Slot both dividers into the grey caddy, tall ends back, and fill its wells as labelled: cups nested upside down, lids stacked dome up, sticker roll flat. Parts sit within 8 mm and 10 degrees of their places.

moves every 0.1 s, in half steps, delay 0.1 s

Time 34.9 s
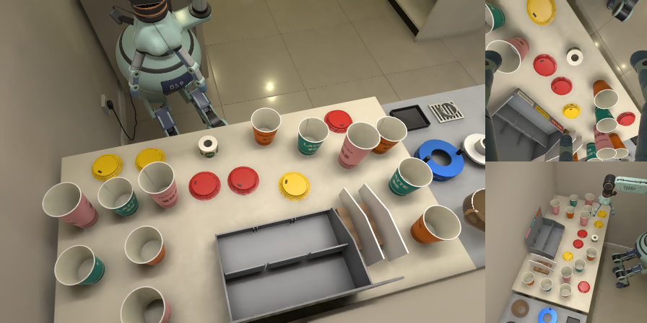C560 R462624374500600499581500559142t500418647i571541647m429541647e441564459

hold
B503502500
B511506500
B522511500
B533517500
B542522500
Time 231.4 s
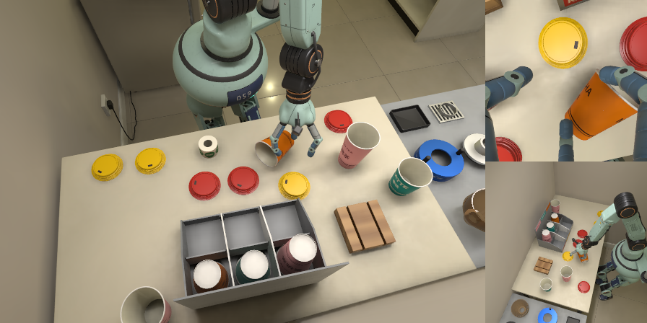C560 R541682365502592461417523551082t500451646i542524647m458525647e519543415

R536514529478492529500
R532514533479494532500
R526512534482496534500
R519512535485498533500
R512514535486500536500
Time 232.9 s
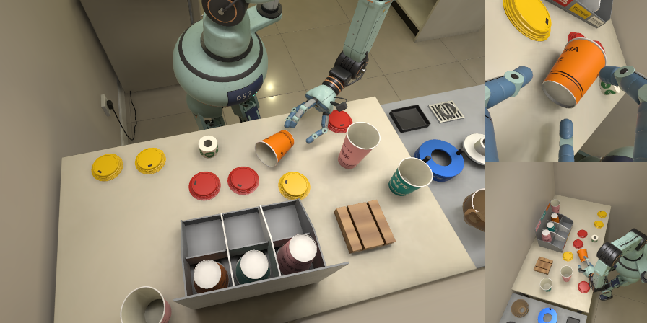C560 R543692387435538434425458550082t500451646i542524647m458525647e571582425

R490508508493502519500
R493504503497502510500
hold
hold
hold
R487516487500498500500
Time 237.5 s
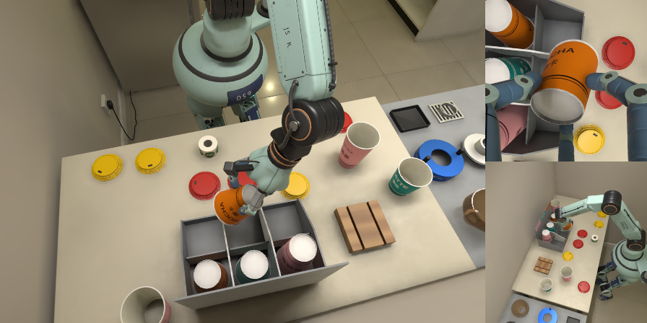C560 R503654314464592486522523595057t500462646i529516646m467519646e509551396

R468478448489524472500
R465480449488524474500
R465482449488524474500
R465484449488524474500
R465490449489524475500
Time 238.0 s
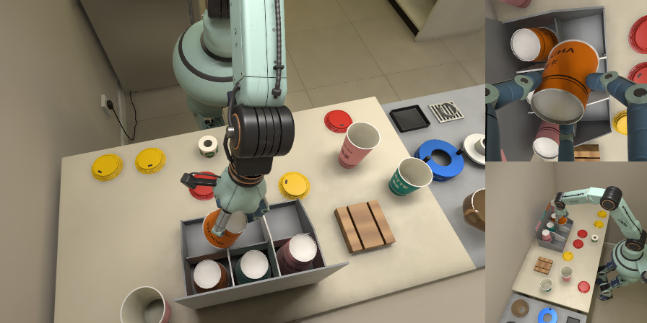C560 R494648300485597482549523584057t500462646i529516646m467519646e500553391

R464494448489524475500
R465500449488524474500
R466502452489522475500
R471504462492518479500
R479504473493514484500
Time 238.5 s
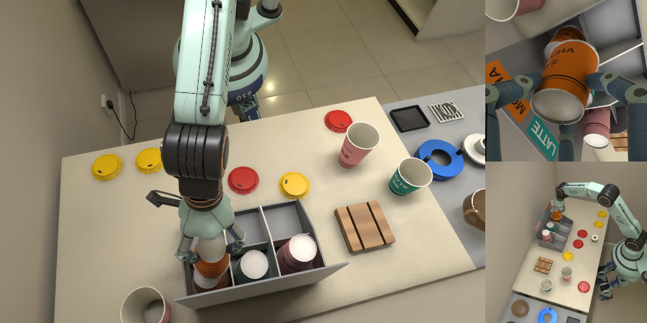C560 R485647286503597474571517569057t500462646i529516646m467519646e492559384

R488502486
hold
hold
hold
R500510488504500500500
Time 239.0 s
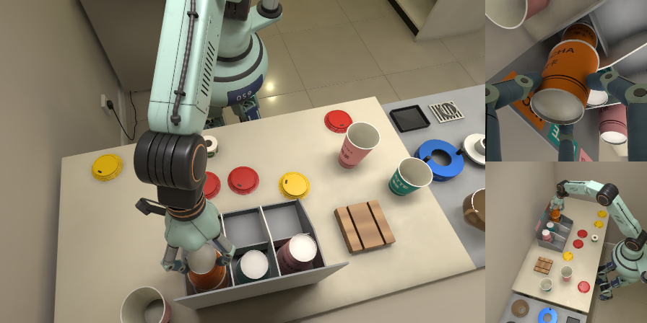C560 R483648283506596472574514565057t500462646i529516646m467519646e491560383

R499520478509500501500
R499534483
R499544495502500501500
R502556501
R502564501
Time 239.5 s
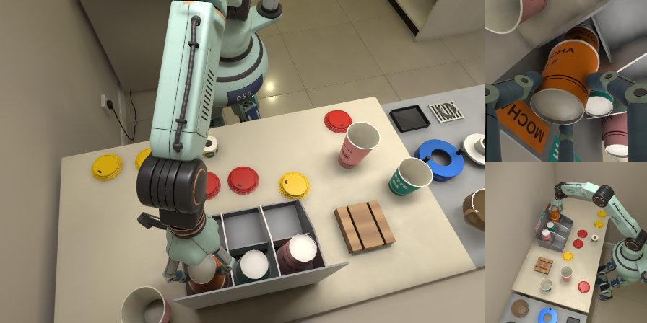C560 R483658281506597476574512566057t500462646i529516646m467519646e490567377

R500566500
R500560500500500500500
R499548502
R499534502t500504499i499500499m503496499
R500522500t500501500i499500500m501498500
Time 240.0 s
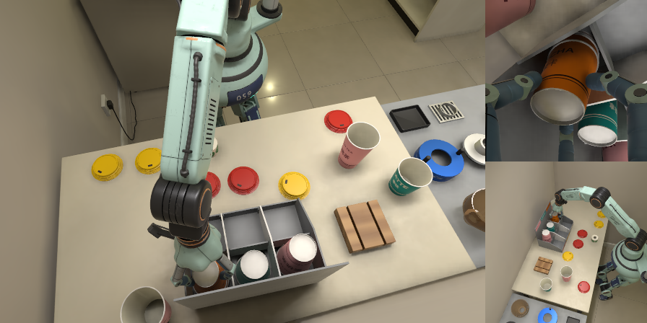C560 R483673281506597476574512566058t500461646i529516646m466520646e490572373

Rt500499500i501501500m499500500
Rt500497500i503501500m498501500
Rt500496500i505502500m497501500
Ri504502500
Rt500499500i506504500m499500500
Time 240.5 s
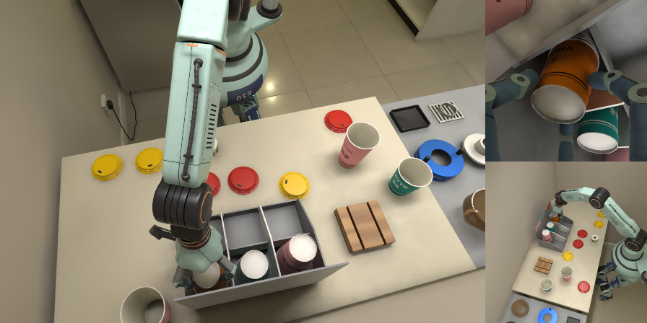C560 R483673281506597476574512566066t500457646i533518646m463521646e490573373

hold
hold
hold
hold
hold
R500474500
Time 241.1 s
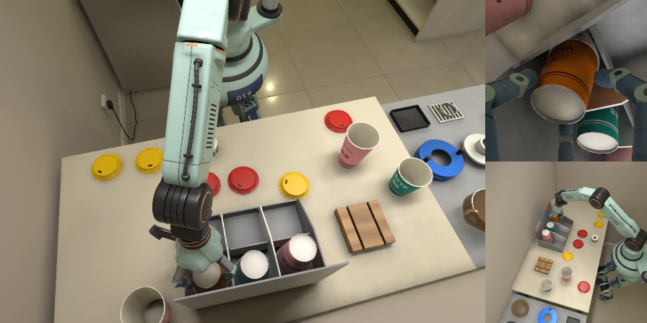C560 R483673281506597476574512566070t500457646i537521646m463521646e490573373

R503452502502498501500t500506500i495498500m505497500
R516450512503494507500t500512500i490495500m510494500
R534464521504488512500t500512500i490494500m510494500
R556474531508480519500t500512500i490494500m510494500
R575480542509476524500t500510500i491494500m509495500
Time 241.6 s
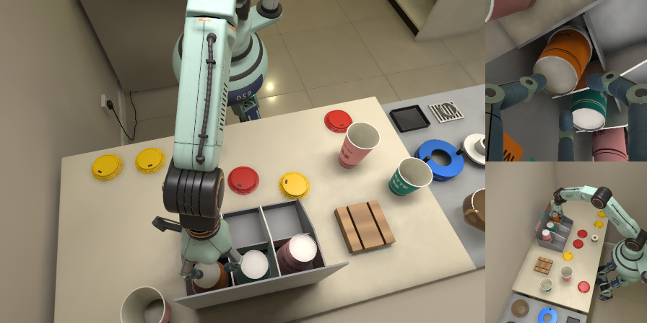C560 R492662286498598480565517574042t500472647i526515646m474515647e495566378

R586486551508474526500t500505499i494497499m507496498
R591488554508472526500t500503500i497499500m503498500
R593492555511472525500t500505498i494497498m506497498
R594494556511472525500t500512496i486492494m514492494
R596498557508472526500t500502499i497498499m503498499
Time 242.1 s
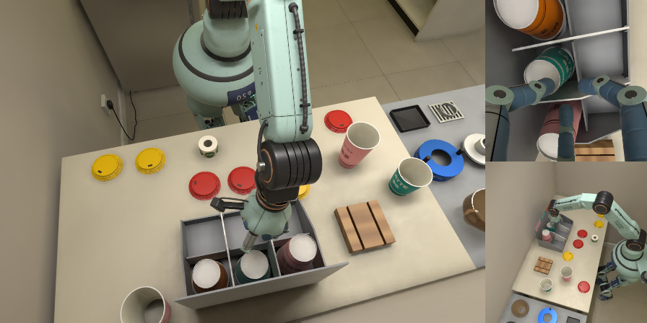C560 R514660299480597484541523588021t500481644i516510644m484509644e511560386

R599502557506472525500t500505498i493496497m507496497
R600504555506472525500t500493503i507504504m492504504
R600506555503472525500
R600510555503472525500
R597512556503472523500m497502501
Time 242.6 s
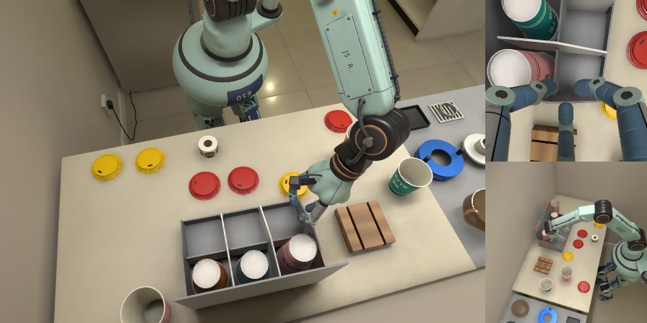C560 R541661314462591481511525596028t500477646i519511646m481511646e527561392

R599512557502472524500
R599514557500472523500
R599514557500472523500
R595516559500474523500
R595516559498472522500
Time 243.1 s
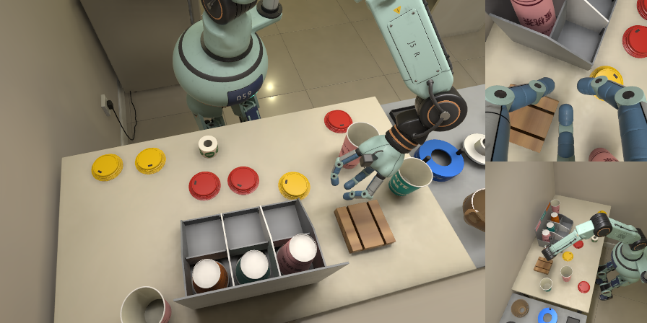C560 R568664330449581470480523595030t500477646i519511646m480511646e545568399

R593516558497472521500
R594518561496470523500
R593520563496470523500
R593520563495470520500
R591520562495470520500
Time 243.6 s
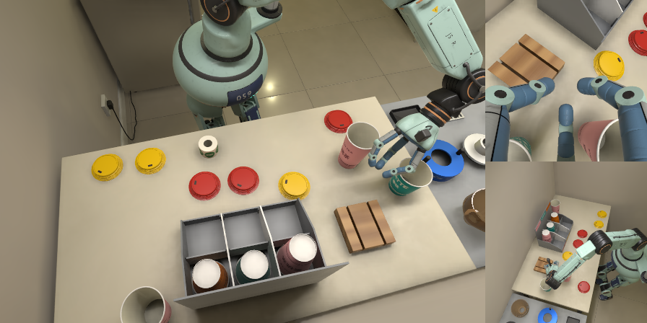C560 R593669346444568452451519585030t500477646i519511646m480511646e562580409

R590524561494470522500
R586526558493472519500
R569522548494476515500
R548516533496482511500
R525510517499490506500
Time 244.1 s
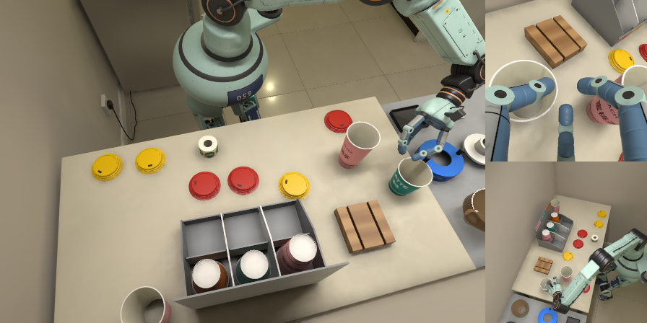C560 R614674359447556436429513569030t500477646i519511646m480511646e575594420

hold
R500500500
hold
R499504497
R493522491
R488542486t500505500i496498500m504498500
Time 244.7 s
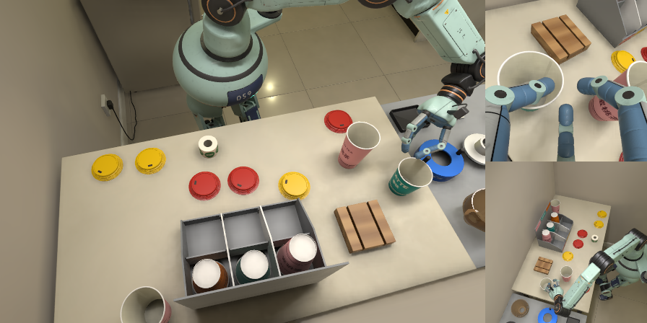C560 R614675359448556435429513569030t500477646i519511646m480511646e576596420

R487548483
R487544483t500505500i496498500m504498500
R490526489t500505500i496497500m504498500
Rt500505500i496497500m504498500
Rt500505500i496497500m504498500
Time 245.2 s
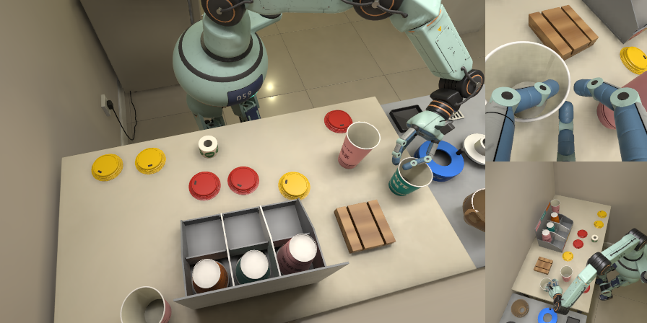C560 R611685355448556436429513569017t500484647i515509647m485509647e576600417

Rt500505500i496498500m504498500
Rt500505500i496498500m504497500
Rt500505500i496498500m504497500
Rt500501500i500499500m504497500
Rt500499500m505498500
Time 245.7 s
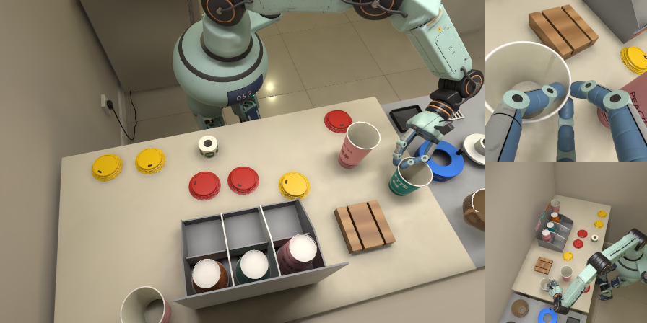C560 R611685356448556436429513569006t500490647i510507647m490505647e576600417

Rm505497499
Rt500503499i497498499m502499499
Rt500507497i492495496m505497496
Rt500511495i488493493m509494493
R500496500t500511494i488492492m511493492
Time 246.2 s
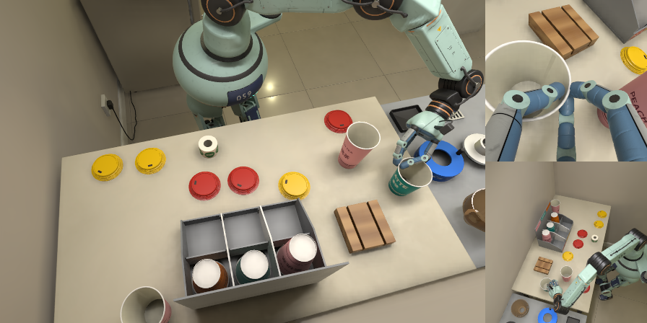C560 R611685356448556436429513569001t500491647i509506646m495504646e576600417

R497476498499498497500i489492493m510493493
R488454493500496493500
R468440483501494482500m509493494
R447438475505490473500
R432440473505488468500
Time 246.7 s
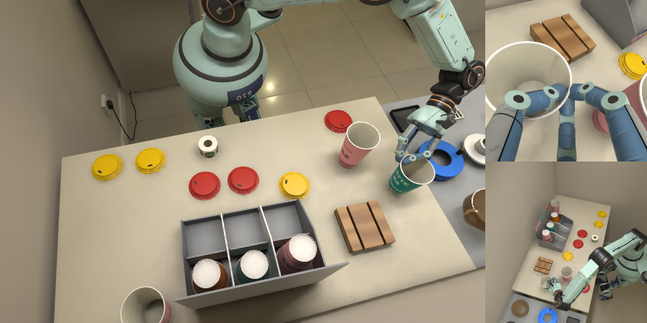C560 R607675353456560434427520566000t500492646i507505646m496504645e567580416

R423446473506486466500
R417458476506486466500
R407468480506488466500
R397486485510488468500
R393502492514488469500
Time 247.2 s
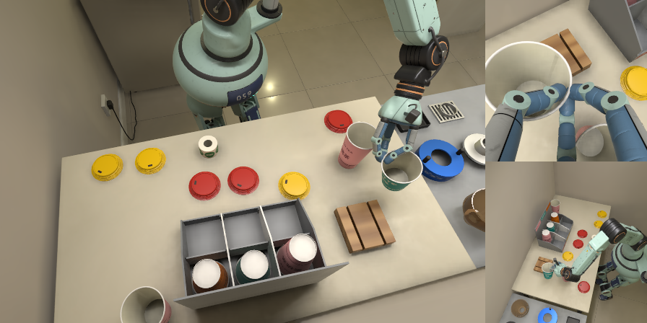C560 R585664346486573433429540558000t500492646i507505646m496504645e539552416

R393518499519490472500
R395528505522492476500
R400532512527496479500
R406534521532498482500
R413534529534500483500
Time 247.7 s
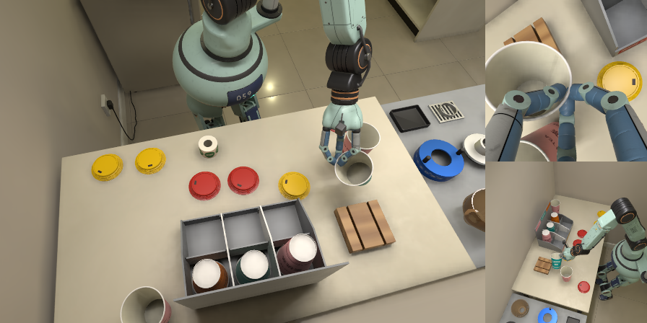C560 R558670348510585448435545561000t500492646i507505646m496504645e519543415

R421534534534502486500
R424534538534502486500
R426536542534502486500
R428538546536502487500
R430536547536500487500
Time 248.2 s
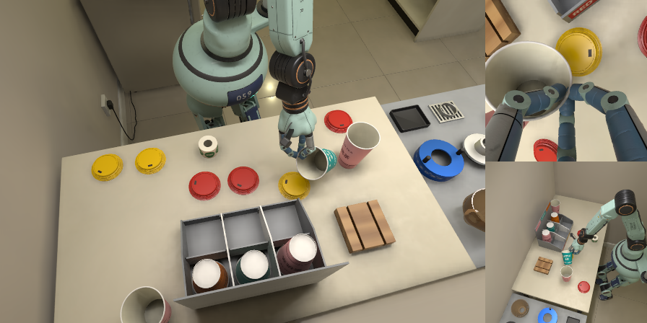C560 R537679359523594476442533574000t500492646i507505646m496504645e510543411

R429532544536498487500
R433528539535498488500
R436522534536496491500
R443518529536494494500
R453522521532494498500
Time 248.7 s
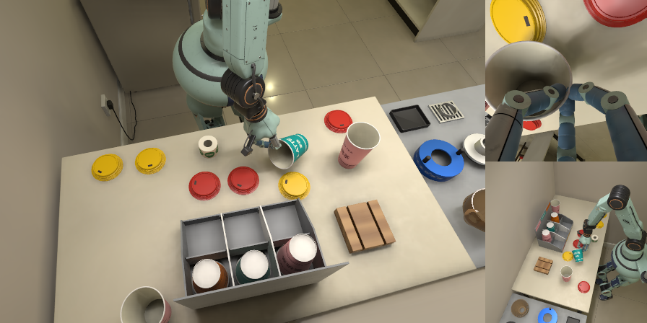C560 R518687372535593511442512581000t500492646i507505646m496504645e500548398

R466530514524496498500
R480536509514496499500
R492536502507498500500t500509495m509494494
R498522499t500504497i495496496m504497496
R500508500t500495499i504501499m494502500
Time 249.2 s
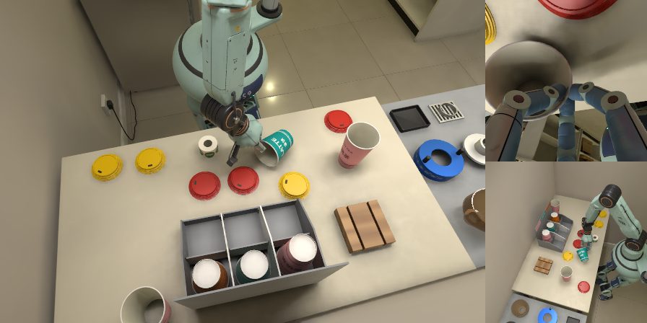C560 R513695374536590524440502580000t500492646i507505646m496504645e497556387

Rt500489501i510505501m487506502
Rt500488501i510505501m487507502
hold
Rt500497500i504502501
hold
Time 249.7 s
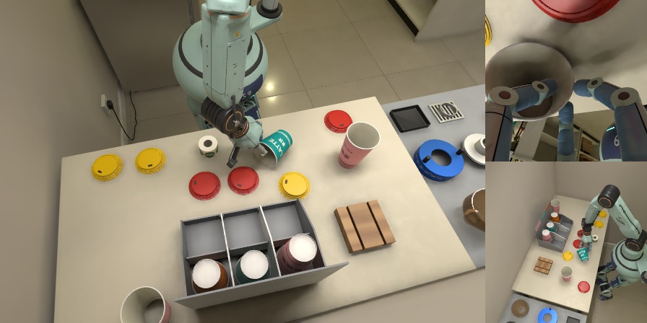C560 R513695374535590524440502580025t500479647i517510646m483510646e497556387

hold
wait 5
R486490485
R475480471497500501500t500494500i505503500m495503500
R485470475487498502500t500482500i516509500m485509500
R506464485477496503500t500474500i523514500m477513500
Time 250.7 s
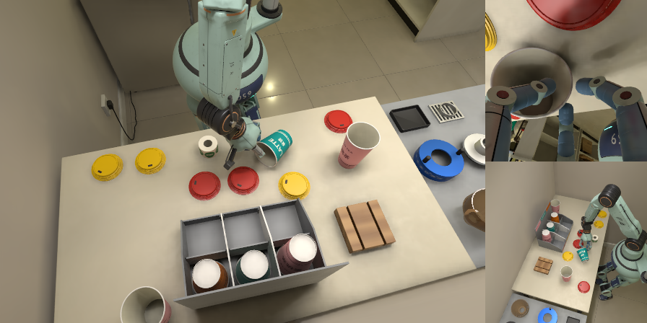C560 R509692371535591522440504580032t500475647i521512647m479512646e496553390

R525458494471496506500i519511500
R536454494465496507500
R544456489465492507500
R550464486464490509500
R556474484465490512500
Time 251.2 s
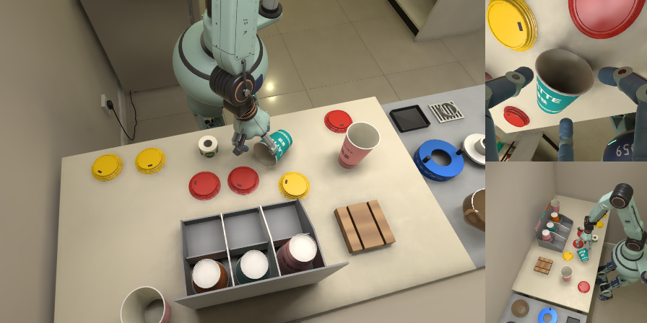C560 R518681367529596496435522573080t500452647i542524647m458524646e502542410

R558482485467490515500
R557494487472488520500
R557506490472486523500
R559514495472486523500
R558516504474486524500
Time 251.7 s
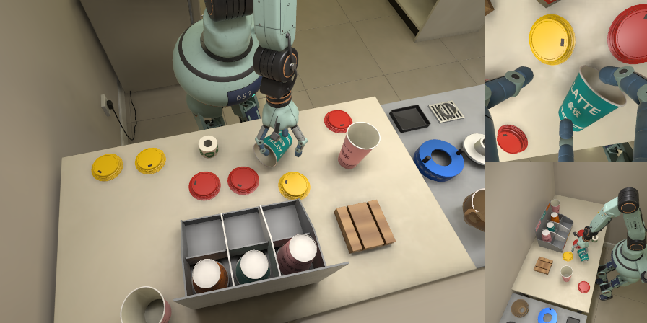C560 R535680363511594469421527555081t500452647i542524647m458524646e512541415

R552516515476488525500
R545518522476488528500
R541518529476490528500
R534518532478492529500
R527516537481494533500
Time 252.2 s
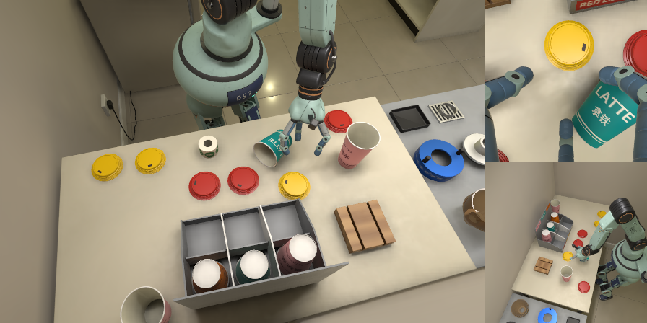C560 R545684368493587452412517543081t500452647i542524647m458524646e530548415

R520514537482498534500
R512512538484498535500
R504512537484498535500
R497514533486500536500
R494514529487502537500
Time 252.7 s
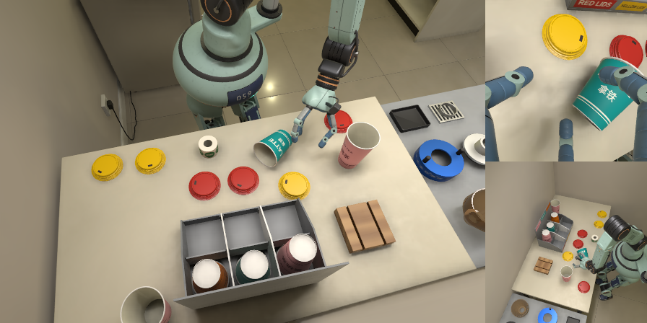C560 R548687378469572438408495540081t500451647i542524647m458524646e550558420

R490512529487502537500
R485510526488500535500
R483510525487500537500
R482510522487502537500
R482510522488502535500
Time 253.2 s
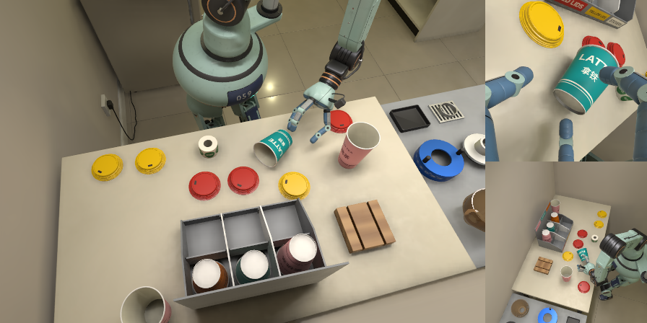C560 R544690385447550432415469543081t500451647i542524647m458524646e566574425

R482510519489502533500
R484508516491502527500
R488506509492502521500
R492502505
hold
